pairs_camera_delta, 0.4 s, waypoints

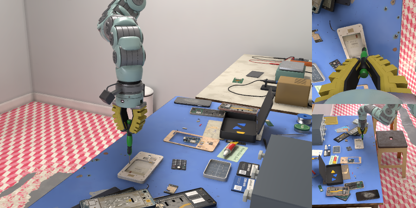R -69 59 888, -2 95 32, -91 -15 40, 7. Camera 472, 3 -94 -33

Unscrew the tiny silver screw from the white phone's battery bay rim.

position x=+1 y=+2 z=+2 rotation rx=+0.7 ry=-27.2 rz=-9.6 grip=-6
